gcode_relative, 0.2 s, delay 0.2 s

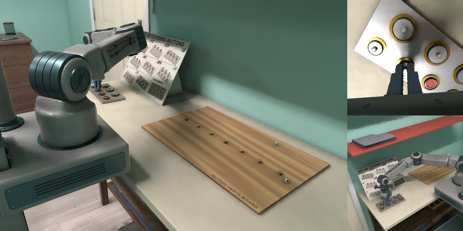R 339 579 37, 0 0 -100, 62 -79 0, 6. Base. Camera -82 -683 484, 52 74 -43, 83 -56 2

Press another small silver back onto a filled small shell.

G91 G1 X-0.1 Y-0.1 Z3.3 A0.0 B0.0 C0.0 S0.0
